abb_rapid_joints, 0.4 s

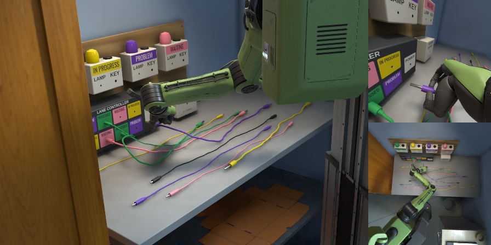R joints -7 48 94 -101 140, 339 -587 895, 24 -37 -90, -67 -73 12, 2, tips 17 34 106, 19 58 108, 6 45 63, -10 42 56. Torso joints 783. Base. Camera 395 850 1455, -10 -93 -36, -99 12 -6
MoveAbsJ [-7.5,47.8,93.7,-100.9,139.9], vmax, fine, tool0;
g_MoveTo 1.8;
Set_thumb [17.4,34.4,106.3];
Set_index [18.9,57.6,108.3];
Set_middle [6.3,44.8,63.1];
Set_ring [-10.0,42.2,55.7];
Set_torso [783.0];
Set_base [0.0,0.0,0.0];

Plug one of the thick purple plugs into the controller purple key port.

MoveAbsJ [5.2,42.7,76.0,-100.0,138.1], vmax, fine, tool0;
g_MoveTo 0.0;
Set_thumb [19.5,51.3,97.0];
Set_index [21.7,40.8,97.8];
Set_middle [6.3,44.9,63.0];
Set_ring [-9.9,42.2,55.6];
